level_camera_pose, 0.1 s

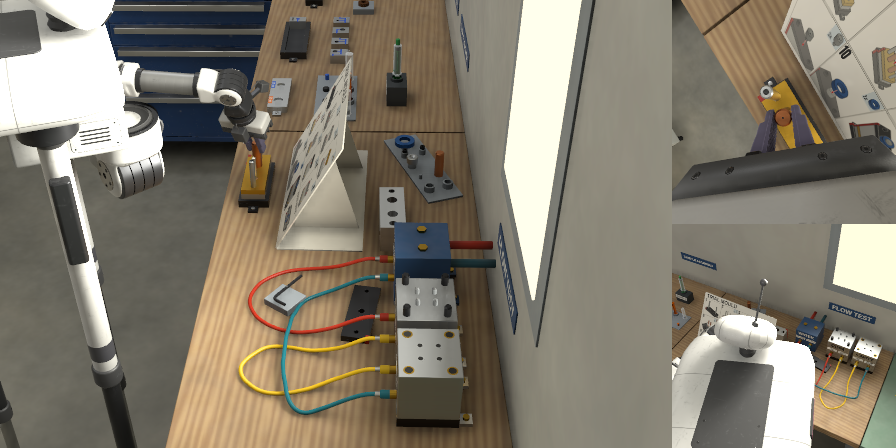R -205 1127 1848, 16 91 39, 93 0 -37, 21. Base. Camera 1230, -1 59 81, 100 1 0
R449782712516591539593500463021 B500500500

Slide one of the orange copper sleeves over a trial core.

R449782712516591539593500463040
